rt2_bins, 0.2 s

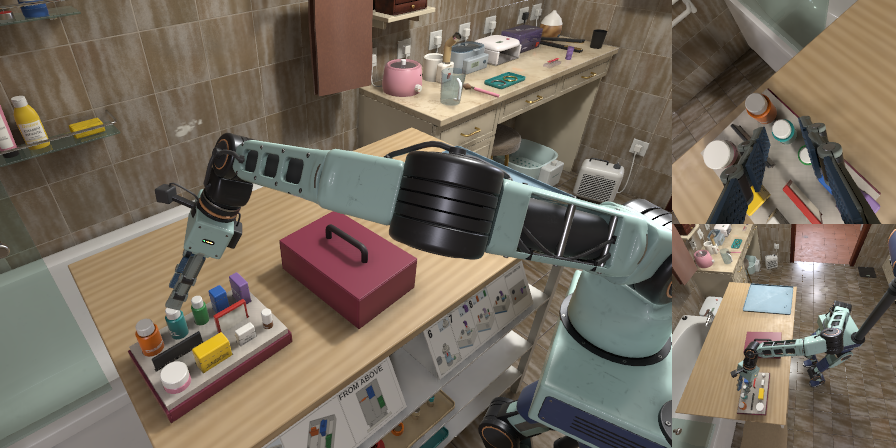R 679 277 145, 39 35 -85, 67 -75 0, 38. Base. Camera 126 610 706, 44 -67 -60, -85 -53 -3

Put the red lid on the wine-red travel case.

0 112 103 139 122 127 107 185 128 128 128
